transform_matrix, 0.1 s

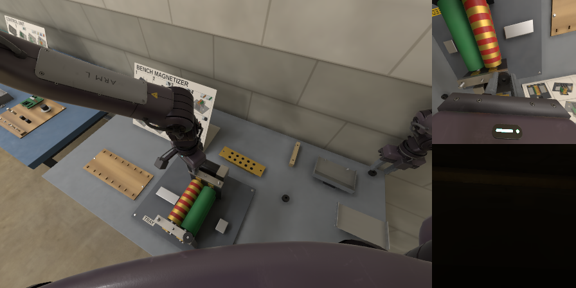R 383 -710 875, 0 0 -100, -45 -89 0, 39. L 422 35 980, 0 0 -100, 80 60 0, 25. Base. Camera 128 -12 1511, 58 -7 -81, -12 -99 0
right matrix: 0.895 -0.447 0.001 0.383 -0.447 -0.895 0.001 -0.710 0.000 -0.001 -1.000 0.875; gripper: 0.039
left matrix: -0.604 0.797 0.002 0.422 0.797 0.604 -0.001 0.035 -0.002 0.001 -1.000 0.980; gripper: 0.025
base: 0.000 0.000 0.000

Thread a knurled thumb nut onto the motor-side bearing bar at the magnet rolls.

right matrix: 0.895 -0.447 0.000 0.383 -0.447 -0.895 0.001 -0.711 0.000 -0.001 -1.000 0.875
left matrix: -0.167 0.986 0.001 0.422 0.986 0.167 0.000 0.035 0.000 0.001 -1.000 0.978; gripper: 0.016
